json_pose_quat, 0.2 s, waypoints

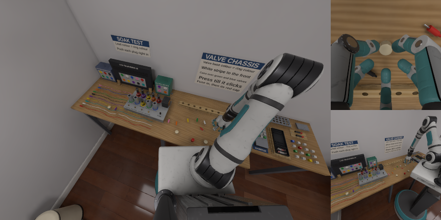R 377 -248 85, 1 0 -100, 97 25 1, 41, tips 0 -29 147, 27 -9 146, 17 23 146, -17 23 146, -27 -9 147. Base. Camera 12 184 913, 55 -1 -84, -2 -100 0
{"arm": {"position": [0.377, -0.248, 0.085], "rotation": [0.002, 0.611, 0.791, 0.004], "gripper": 0.041, "thumb": [0.000, -0.029, 0.147], "index": [0.027, -0.009, 0.146], "middle": [0.017, 0.023, 0.146], "ring": [-0.017, 0.023, 0.146], "little": [-0.027, -0.009, 0.147]}, "base": [0.000, 0.000, 0.000]}

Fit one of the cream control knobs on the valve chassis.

{"arm": {"position": [0.384, -0.252, 0.071], "gripper": 0.042, "index": [0.028, -0.009, 0.146], "middle": [0.017, 0.024, 0.146], "little": [-0.028, -0.009, 0.147]}}
